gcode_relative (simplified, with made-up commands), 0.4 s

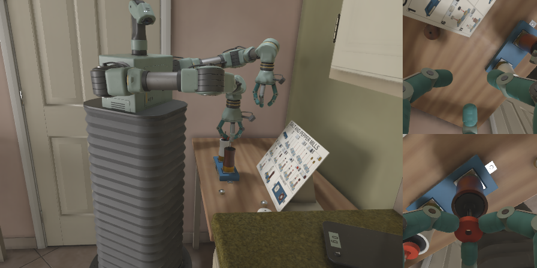R 397 145 179, -1 0 -100, -57 -82 0, 24, tips 0 -21 132, 17 9 132, -17 9 132. L 488 305 327, 0 0 -100, 4 -100 0, 44, tips 0 30 146, 26 -15 147, -26 -15 146. Base. Camera 764 -981 605, -39 86 -33, 90 42 4

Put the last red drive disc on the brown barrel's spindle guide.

T1 G91 G1 X0.3 Y0.2 Z-9.6 A0.0 B0.0 C0.0 S8.7
T1 M100 (middle) -1.1 -0.5 0.3
T2 G91 G1 X0.0 Y0.0 Z0.0 A0.0 B0.0 C0.0 S44.2
